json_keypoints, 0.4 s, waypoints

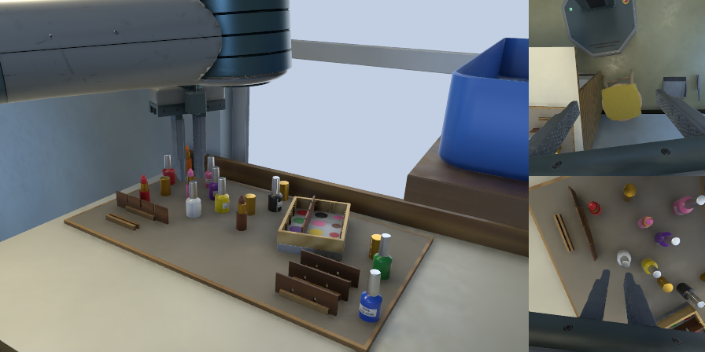R 579 -368 111, 0 -1 -100, 82 -57 1, 24. L 355 72 325, 0 0 -100, 0 100 0, 128. Base. Camera -109 -792 419, 87 34 -36, 38 -92 3
{"right": {"points": [578.6, -367.0, 231.4, 560.9, -355.0, 111.2, 597.3, -380.4, 111.5]}, "left": {"points": [355.2, 71.9, 445.2, 354.7, 146.1, 325.3, 354.9, -1.9, 325.1]}, "base": [0.0, 0.0, 0.000]}

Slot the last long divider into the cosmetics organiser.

{"right": {"points": [558.9, -274.3, 198.8, 537.2, -269.5, 78.8, 580.4, -280.1, 78.8]}, "left": {"points": [354.9, 71.9, 445.0, 354.5, 146.0, 325.1, 354.7, -2.0, 324.9]}, "base": [0.0, 0.1, 0.000]}
